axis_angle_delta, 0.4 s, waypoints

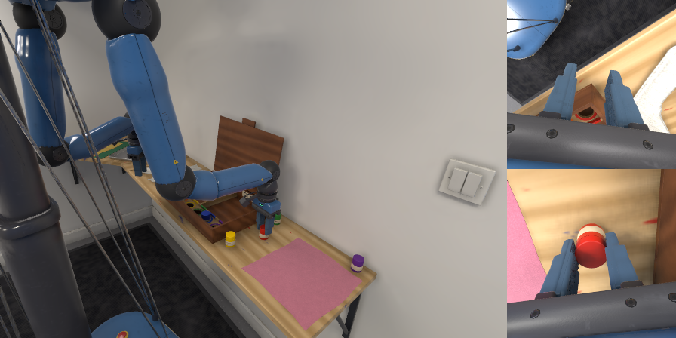R 452 -307 41, 0 0 -100, 21 98 0, 33. L 333 265 126, 0 0 -100, 84 55 0, 34. Base. Camera -229 -745 627, 74 54 -40, 61 -79 5

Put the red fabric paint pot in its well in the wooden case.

right position: -0.1 2.2 6.9; gripper: 2.5
base: 0.0 0.0 0.0
